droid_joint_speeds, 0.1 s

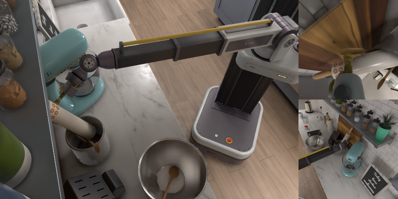R joints 46 96 194 229 47 -40 62, 842 -702 256, 90 -26 -36, -21 48 -86, 40. Torso joints 650. Camera 1151 -175 1012, -51 -24 -83, -41 91 0

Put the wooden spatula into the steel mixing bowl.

[-0.14, 0.05, 0.020, 0.020, -1.05, 0.09, 0.63, 1.00, 0.000]
